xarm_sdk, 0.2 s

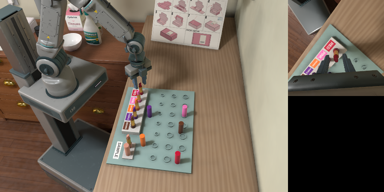R 424 153 92, 0 0 -100, 39 92 0, 37. Camera 927 -548 912, -39 57 -72, 86 51 -6
arm.set_servo_cartesian([423.9, 153.0, 92.4, -179.9, 0.1, 157.0])
arm.set_gripper_position(283)

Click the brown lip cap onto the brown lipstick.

arm.set_servo_cartesian([424.9, 153.1, 103.3, -179.9, 0.1, 157.0])
